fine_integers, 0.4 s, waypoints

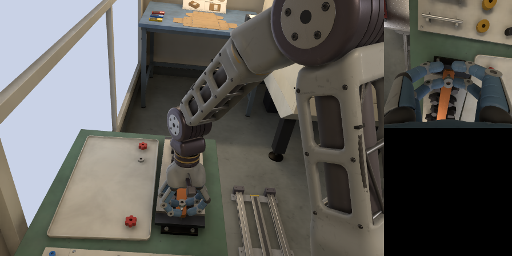R 528 -327 905, -3 13 -99, 99 15 -1, 13, tips 18 -15 131, 18 14 131, -18 16 131, -18 -16 131. Base. Camera 577 201 1518, -7 -83 -56, -99 2 10
52760,-32730,90518,-19778,-22991,-1205,1297,1828,-1460,13070,1842,1437,13051,-1842,1591,13097,-1842,-1556,13064,0,0,0

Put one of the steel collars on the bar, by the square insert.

52747,-32653,89000,-19780,-22998,-1203,1303,1830,-1401,13099,1842,1461,13064,-1842,491,12597,-1842,-560,12569,3,26,0
